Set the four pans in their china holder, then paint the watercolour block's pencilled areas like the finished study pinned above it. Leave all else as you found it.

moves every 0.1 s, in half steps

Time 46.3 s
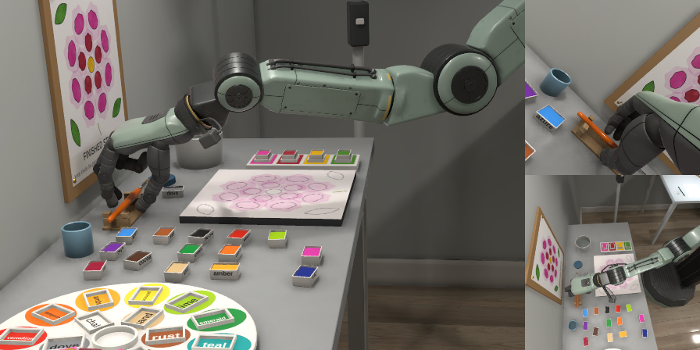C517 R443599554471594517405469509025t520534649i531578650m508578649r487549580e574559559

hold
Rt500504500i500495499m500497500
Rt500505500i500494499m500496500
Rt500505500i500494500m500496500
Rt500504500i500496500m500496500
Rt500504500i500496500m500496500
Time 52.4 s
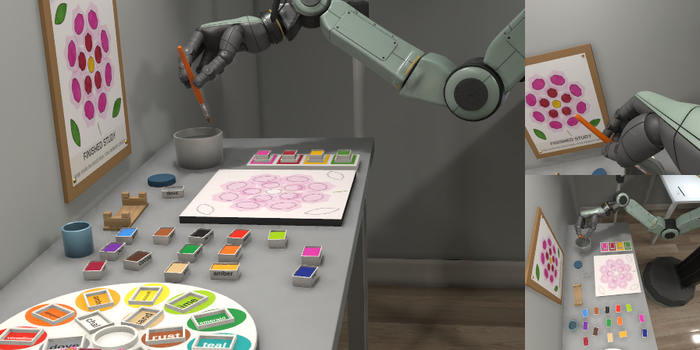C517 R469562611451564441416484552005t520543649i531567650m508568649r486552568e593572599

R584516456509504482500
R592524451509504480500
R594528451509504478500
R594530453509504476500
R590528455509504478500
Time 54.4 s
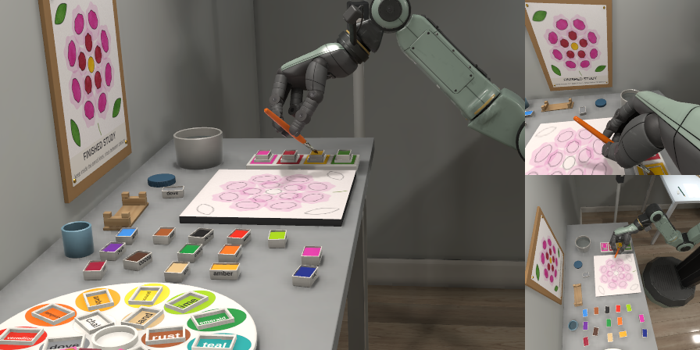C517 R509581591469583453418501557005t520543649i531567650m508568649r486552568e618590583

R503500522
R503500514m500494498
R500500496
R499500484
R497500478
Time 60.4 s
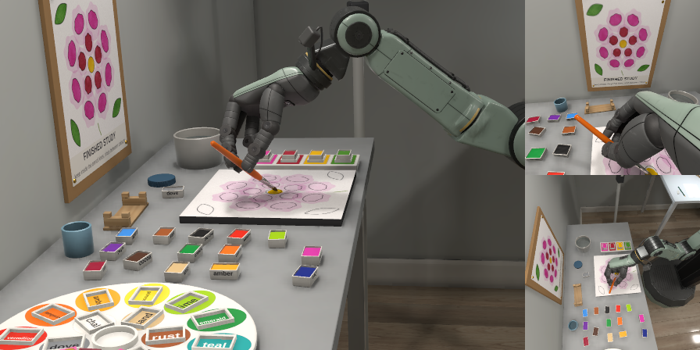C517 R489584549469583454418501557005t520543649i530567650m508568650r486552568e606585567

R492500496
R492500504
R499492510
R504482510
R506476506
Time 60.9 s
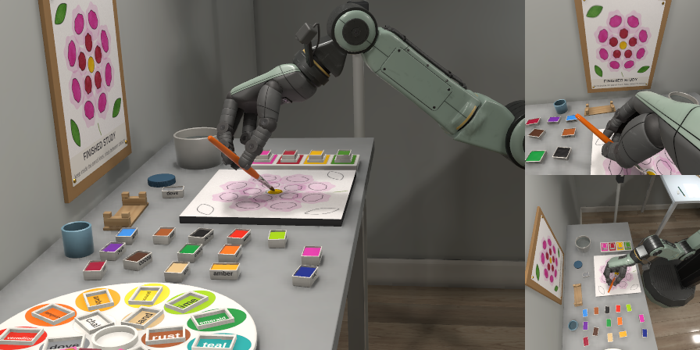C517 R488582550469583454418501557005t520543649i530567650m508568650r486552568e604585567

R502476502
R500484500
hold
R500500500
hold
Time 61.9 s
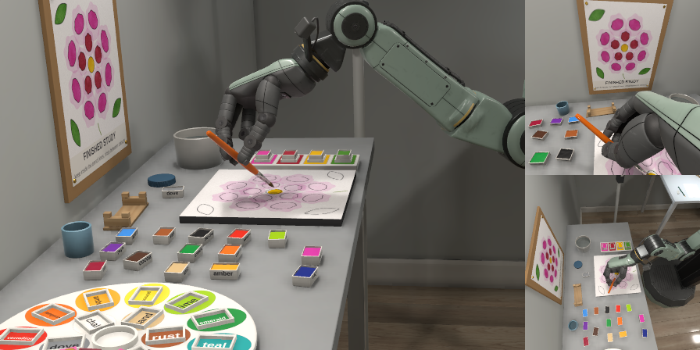C517 R488581548469583454418501557005t520543649i530567650m508568650r486552568e603584567

R500500502
R500500500500500500500
Rt502518494i498489496
R492510496
R486520495
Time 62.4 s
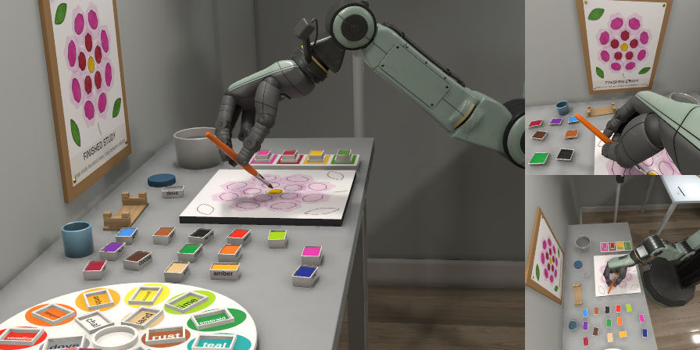C517 R487582548469583453418501557005t520543649i531567650m508568650r486552568e603584567

R486516503
R489506515
R497500520
R507500520
R515500513
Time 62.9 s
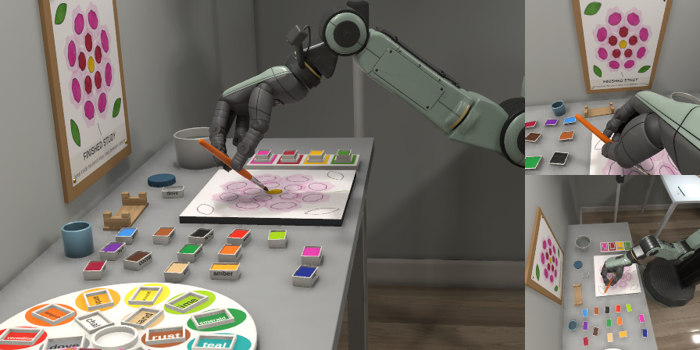C517 R485584551469583453418501558005t520543649i531568650m508568650r486552568e603584568

R516500507
R512492505
R506482504
R504476502
R504476500
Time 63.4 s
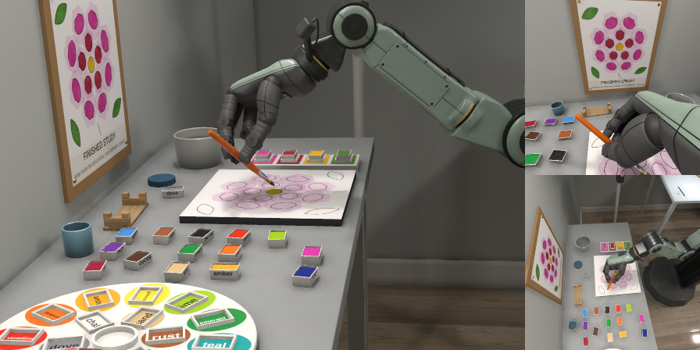C517 R488581552469583453418501558005t520543649i531567650m508568650r486552568e604584568

R502484500
hold
hold
hold
R495484510
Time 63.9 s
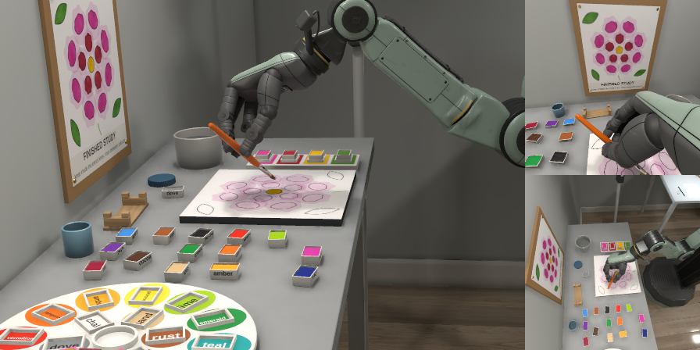C517 R488579552469583453418501558005t520543649i531567650m508568650r486552568e603584568

R485468527498498500500
R473462555496494502500
R462466580492492502500
R455468598490492504500
R453472604490490506500
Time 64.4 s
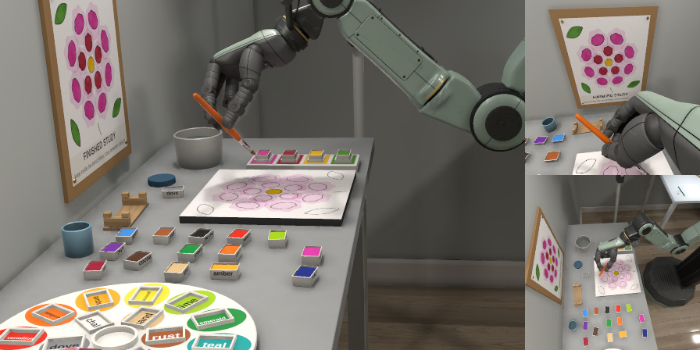C517 R480570569470580448415503553005t520543649i531567650m508568650r486552568e593578578

R453472606488490507500
R453474606486490507500
R453478608486492509500
R455480610489492511500
R459484606489494511500
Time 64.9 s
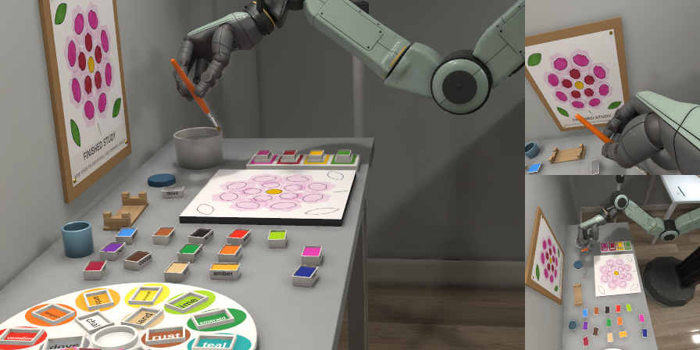C517 R467563598471571436410503544005t520543649i531567650m508568650r486552568e584566597

R463490596490496508500
R471502570494498506500
R482512545498500504500
R491512520500500502500
hold
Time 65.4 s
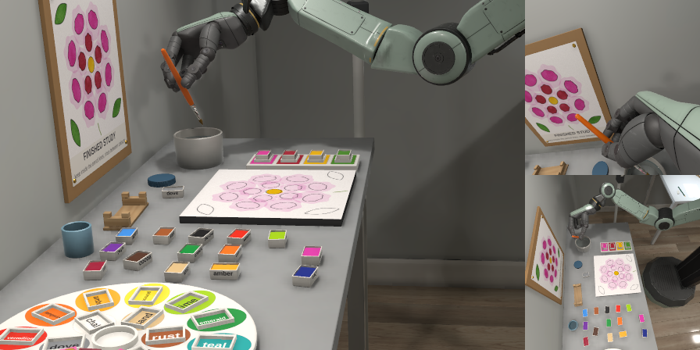C517 R461563615470566431409501541005t520543649i531567650m508568650r486552568e580556608

hold
hold
hold
R502520504
R504540510
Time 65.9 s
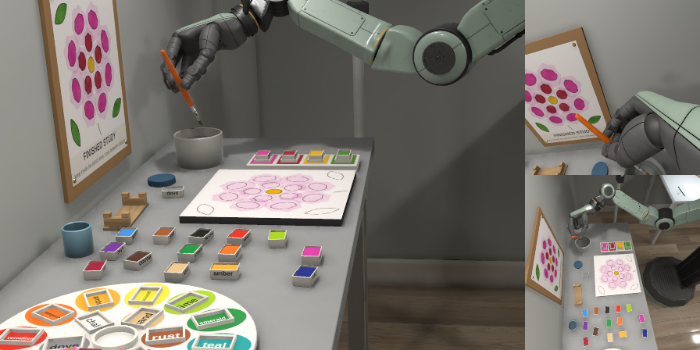C517 R461565615469566431409500541005t520543649i531567650m508568650r486552568e580557608

R507554516
R503552518
R485532511
R468510498
R473498479t502517494m499492495
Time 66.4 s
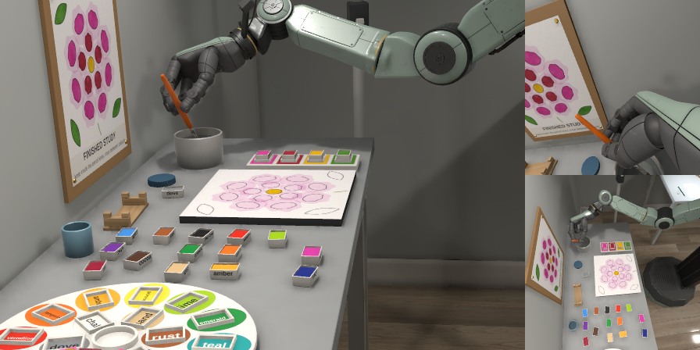C517 R458575617470566431409500541005t520543649i531567650m508568650r486552568e579556609

R492500466
R518498467
R539498478m499493497
R540500500
R529500521
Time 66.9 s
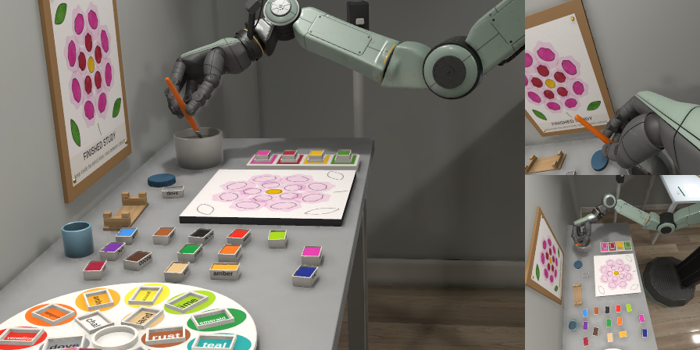C517 R463574611469566432409500541005t520543649i531567650m507568649r486552568e584563604

R506500534
R482500535
R465500520
R460500500
R471500479
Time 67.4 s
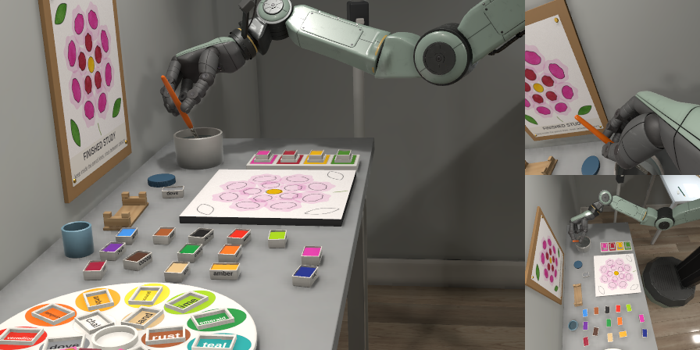C517 R458575617470566431409501541005t520543649i531567650m507568649r486552568e579556608

R492500466
R520500467
R537498478
R540500500
R529496519
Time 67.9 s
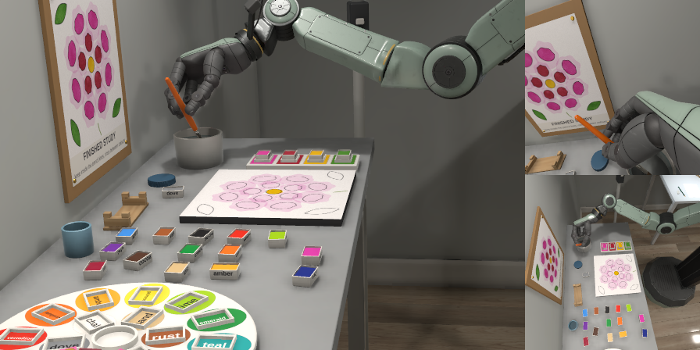C517 R463575611469566432409500541005t520543649i531567650m507568649r486552568e584563604

R499480520
R473458511
R476446503
R496450498
R522460493
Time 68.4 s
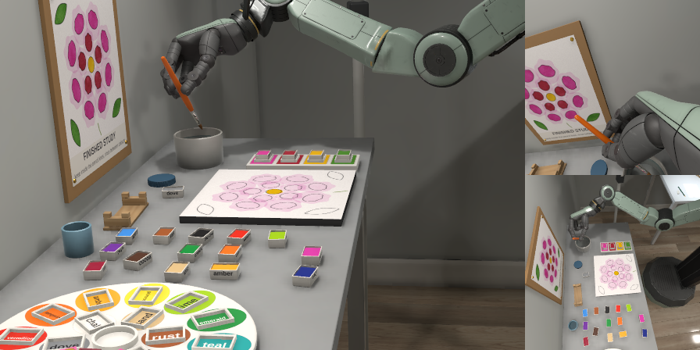C517 R461564614470566431409500541005t520543649i531567650m507568649r486552568e580557607

R543476484502500498500
R567496473506500494500
R584510464508500492500
R594518459508502492500
R596520457510504492500
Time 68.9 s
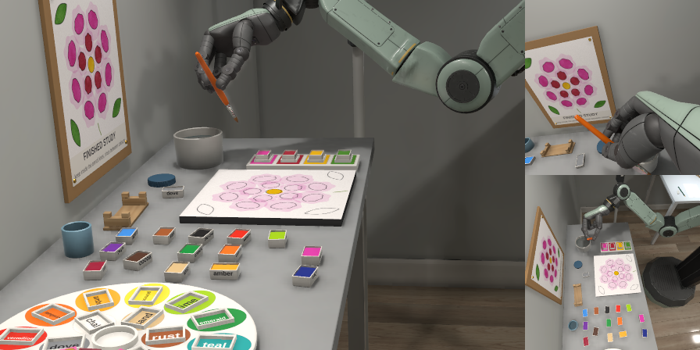C517 R479563607471571436410502543005t520543649i531567650m507568649r486552568e591570601

R598524457511504489500
R600526455512506491500
R604526455512510493500
R604522453514512493500
R598520457514510495500
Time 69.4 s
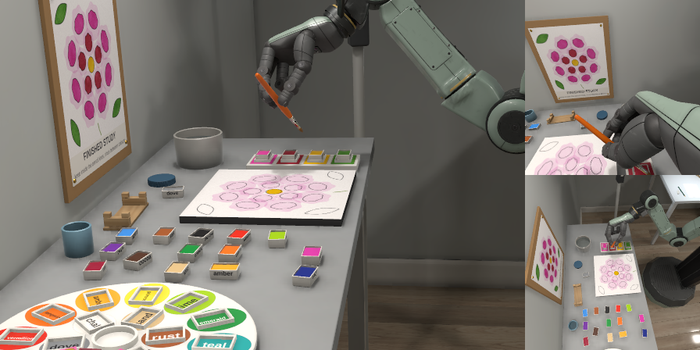C517 R507570596470580448415502552005t520543649i531567650m507568649r486552568e610585589

R588520462510508498500
R563526473506506498500
R535532486t502517494m500494497
R514526495
hold
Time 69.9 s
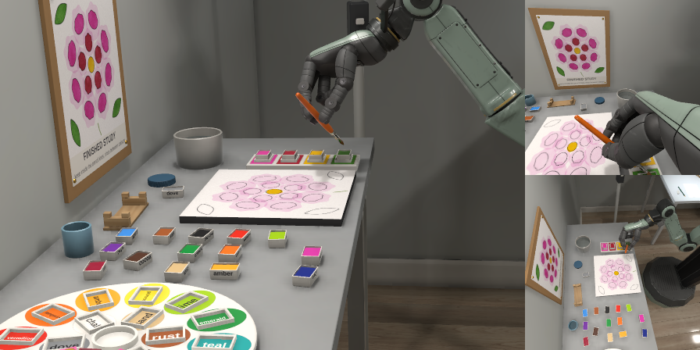C517 R521577590468583454417500556005t519543649i531567650m508568649r486552568e624592581

R500502500500500498500
hold
hold
R502512498
R502526496
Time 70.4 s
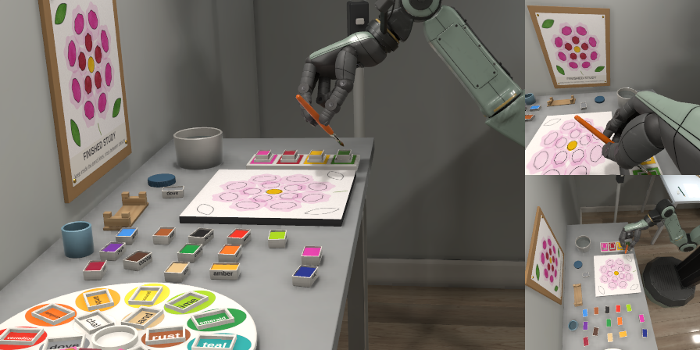C517 R521578590469583454417500556005t519543649i531567650m508568649r486552568e625592581

R499522488
R497508484
R500500494
R502500510
R503500520
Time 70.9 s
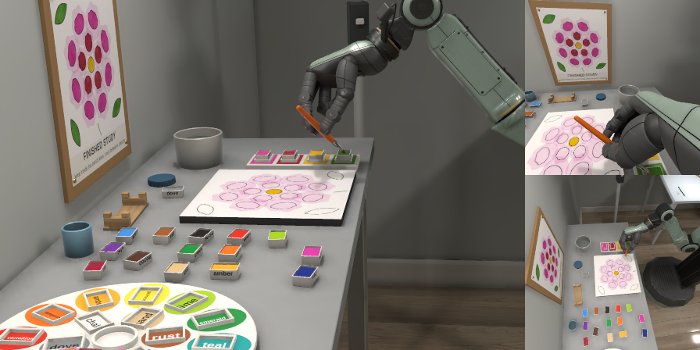C517 R522581589469583454417500556005t519543649i531567650m508568649r486552568e627593580

R503500520
R502500506
R499500488
R497500478
R495500480
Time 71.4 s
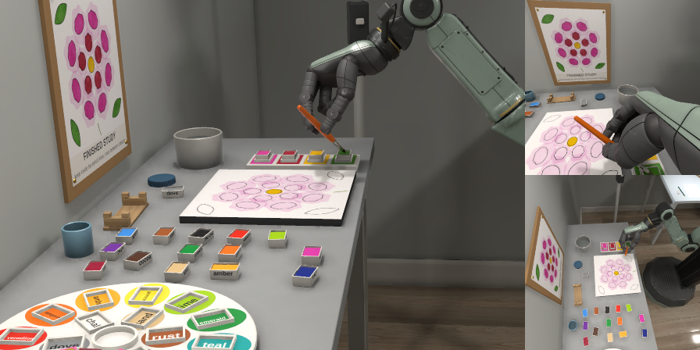C517 R522581589469583454417500556005t519543649i531567650m508568649r486552568e627593580

R498500496
R501500512
R503500518
R503500514
R502492508
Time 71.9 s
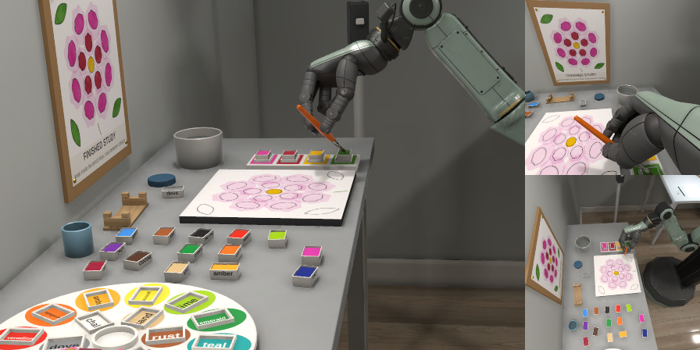C517 R522581590469583454417500556005t519543649i531567650m508568649r486552568e627593581

R504484504
R501474490502500500500
R495468474
R489476446502500498500
R484490421502500496500
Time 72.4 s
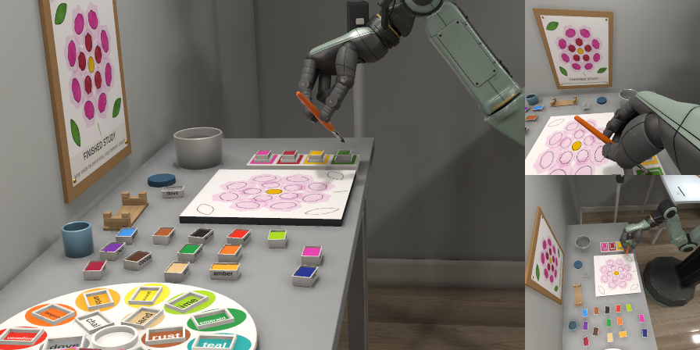C517 R521574585469584455417500556005t519543649i531567650m508568649r486552568e622592580

R486506415500500500500
R490518422496500504500
R495526450
R497530478496500502500
R498524494
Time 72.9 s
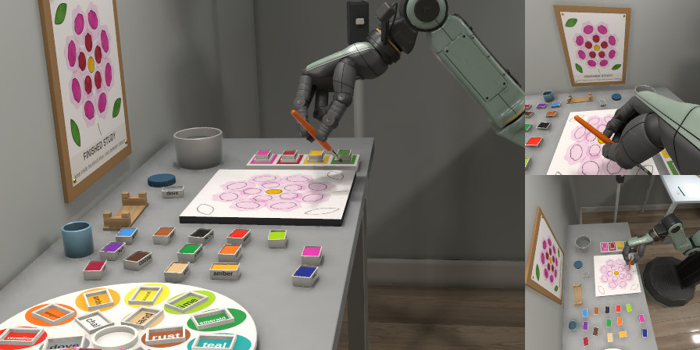C517 R518579568468583453418500557005t519543649i531567650m508568649r486552568e626593574

hold
hold
hold
R496514492
R493526482
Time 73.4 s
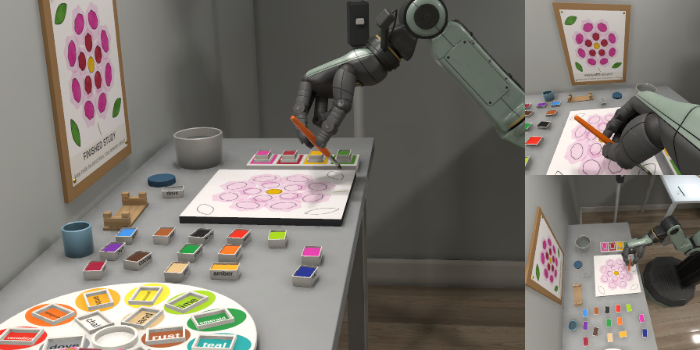C517 R518582568468582453418500557005t519543649i531567650m508568649r486552568e628594574

R497520476
R499506474
R497500474
R491500478
R488500495
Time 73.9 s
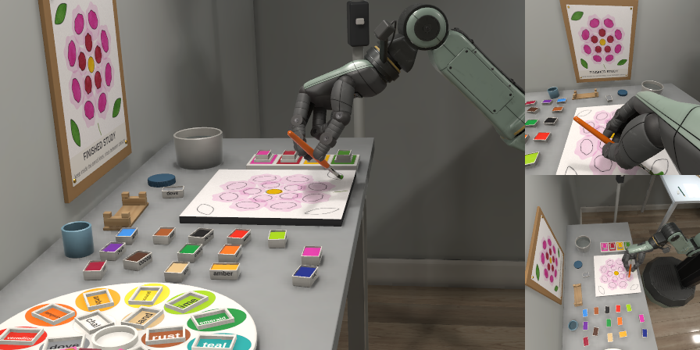C517 R517584561468582453418500557005t519543649i531567650m508568649r486552568e629594572

R485498511
R485498519
R485500519
R489500523
R493500526
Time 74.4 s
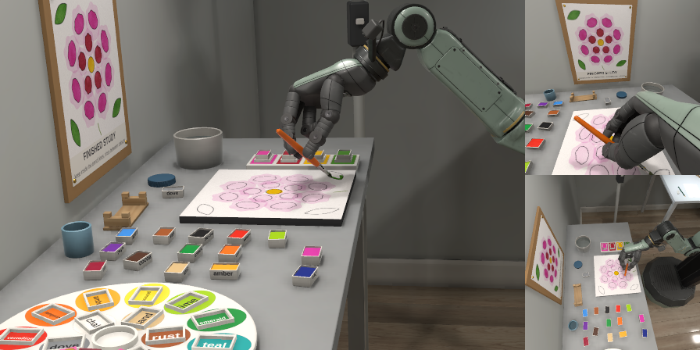C517 R513584565468582453417500557005t519543649i531567650m508568649r486552568e625593573

R499500526
R503500524
R507500524
R509500518
R512500503
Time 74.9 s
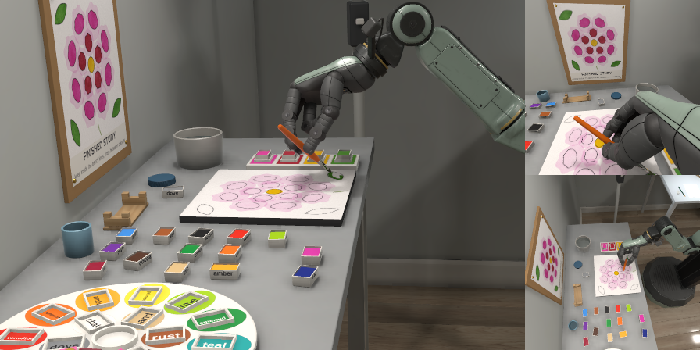C517 R514584572468582453418500557005t519543649i531567650m508568649r486552568e626593575

R515500487
R517500479
R515500479
R509500476
R505500474
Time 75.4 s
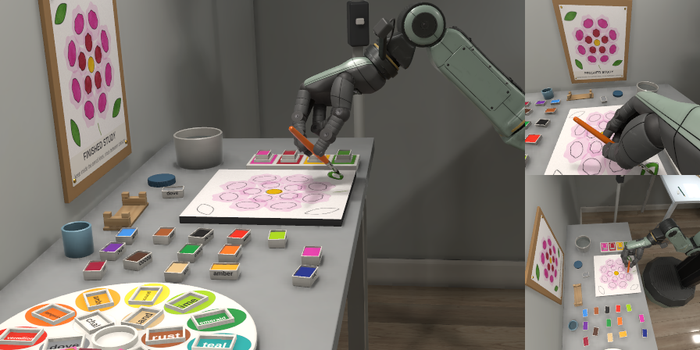C517 R517584567468582453418500557005t519543649i531567650m508568649r486552568e629594573

R497502474
R491502476
R488500491
R486498503
R487498513
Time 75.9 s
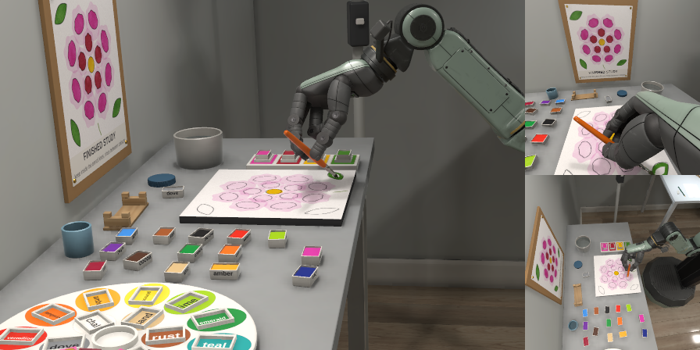C517 R515584563468582453418500557005t519543649i531567650m508568649r486552568e628593572

R489500521
R493502524
R497500524t503517495i498488496m500494498
R501500522
R505500520
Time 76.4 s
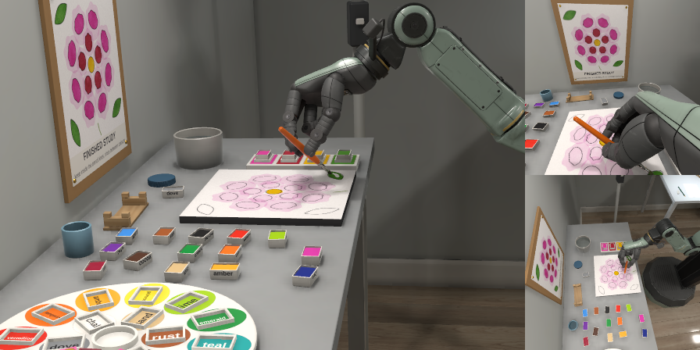C517 R514584569468582453418500557005t520543649i531566650m508568649r486552568e626593574

R510500503
R513500487
R511500479
R507500478
R501500478
